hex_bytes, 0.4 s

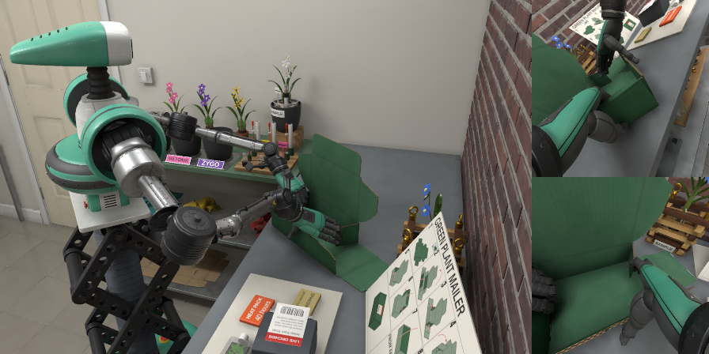R 108 750 1112, -4 86 51, 99 11 -11, 96, tips -16 -12 115, 23 129 107, 2 132 108, -13 131 104, -31 125 83. L 58 771 1259, 11 98 -17, -51 21 83, 4, tips 14 -37 122, 21 -56 124, 4 -57 123, -12 -57 121, -28 -59 109. Base. Camera 1650, -2 45 89, 100 4 0

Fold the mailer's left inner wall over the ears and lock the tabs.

8008008008008008000008008008008008008008008008008008008008008008007FE8027EB9407FE80DFFF80B7BF7D67FE8107F58098237F57FF80E7FD800800800800800800
